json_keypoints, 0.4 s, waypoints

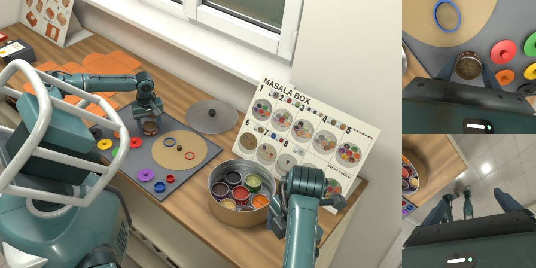R 442 -237 290, 0 0 -100, 0 -100 0, 110. L 384 513 37, 0 0 -100, -99 14 0, 59. Base. Camera 86 -553 1035, 31 65 -69, 90 -43 0
{"right": {"points": [442.3, -237.4, 409.7, 442.3, -172.4, 289.7, 442.2, -302.4, 289.6]}, "left": {"points": [383.4, 513.8, 157.4, 344.4, 518.5, 37.3, 422.7, 507.8, 37.5]}, "base": [0.0, 0.0, 0.000]}

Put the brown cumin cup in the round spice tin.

{"left": {"points": [384.9, 512.0, 165.1, 350.3, 516.1, 45.0, 419.5, 506.6, 45.1]}}
